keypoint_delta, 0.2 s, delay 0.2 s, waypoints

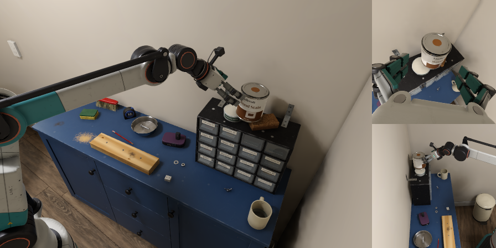R 166 501 755, 71 64 28, 35 3 -94, 120. Camera 974, 0 66 75, 100 0 0

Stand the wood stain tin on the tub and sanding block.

R483488493499500505502500497
